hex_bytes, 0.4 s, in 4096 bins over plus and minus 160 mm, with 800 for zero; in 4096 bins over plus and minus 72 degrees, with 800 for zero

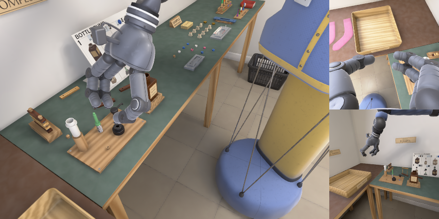R -125 296 301, -41 81 -42, -68 4 74, 43, tips 0 -34 160, 15 31 160, -15 31 160. Base. Camera 651, -2 69 72, 100 3 0

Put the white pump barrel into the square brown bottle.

7C7ADA97D7BC7B38A4C0E8008217BF8007F48048007F4804800800800
